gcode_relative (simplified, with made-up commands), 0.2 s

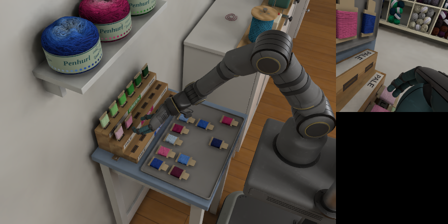R 561 133 100, 86 5 -51, -4 100 2, 43, tips 13 12 105, 18 67 105, 4 67 105. Base. Camera 184 726 922, 28 -61 -74, -91 -42 0

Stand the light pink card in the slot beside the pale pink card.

G91 G1 X-13.7 Y0.9 Z-1.2 A-0.2 B7.9 C1.1 S42.8
